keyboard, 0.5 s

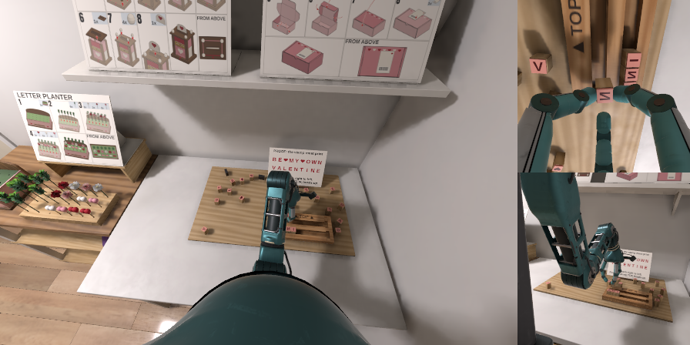R 99 702 374, -1 99 -16, -57 -14 -81, 25, tips 0 -17 152, 17 10 153, -22 13 153. Base. Camera 785, 0 76 64, 100 0 0

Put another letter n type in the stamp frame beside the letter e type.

> a2 f10 x15
